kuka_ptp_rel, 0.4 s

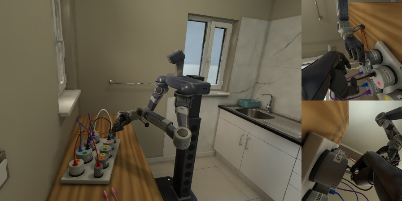R joints 48 30 -73 82 110 -48 -163, 538 5 939, 82 55 -18, -54 84 9, 0, tips 4 47 122, 16 57 127, 6 45 63, -10 43 56, -22 42 51. L joints 60 65 -90 117 62 -42 -57, 486 80 1014, 76 -8 -64, 10 99 0, 15, tips 17 -26 106, 17 -68 108, 6 -44 74, -10 -40 66, -21 -39 59. Torso joints 599. Base. Camera 611 1181 1504, -29 -92 -26, -96 28 6

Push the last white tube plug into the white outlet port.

R: PTP_REL {A1 1.01, A2 0.69, A3 -2.30, A4 3.85, A5 -1.78, A6 2.41, A7 3.83}
L: PTP_REL {A1 0.63, A2 -0.07, A3 -0.13, A4 0.69, A5 -0.13, A6 -0.04, A7 0.05}
L: GRIP(15.8)
SET_base({forward 0.0, left -0.1, turn_left -0.06})
